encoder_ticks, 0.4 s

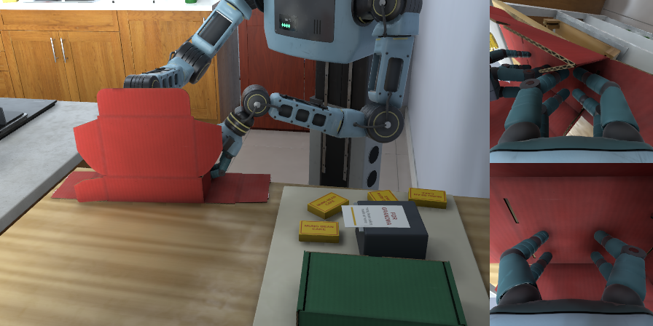R joints 44 11 -40 68 36 -87 -97, 579 -99 21, 16 12 -98, -63 78 0, 64, tips 19 -40 131, 19 40 131, -19 40 131, -19 -40 131. L joints 11 9 -42 107 8 -68 5, 474 -25 31, 53 -37 -76, -56 52 -65, 4, tips 19 10 131, 19 -11 131, -19 -10 132, -19 9 131. Torso joints 756. Base. Camera 1214 876 616, -63 -64 -44, -70 72 -3
2554,2174,1590,2819,2452,1058,940,64,19,-40,131,19,40,131,-19,40,131,-19,-40,131,2171,2156,1575,3263,2138,1271,2100,4,19,10,131,19,-11,131,-19,-10,132,-19,9,131,756,0,0,2048

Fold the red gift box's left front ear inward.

2544,2175,1589,2811,2451,1078,934,73,19,-42,131,19,46,132,-19,40,131,-19,-40,131,2081,2245,1571,3407,2087,1261,2115,3,19,10,131,19,-10,131,-19,-10,131,-19,10,131,755,0,0,2048
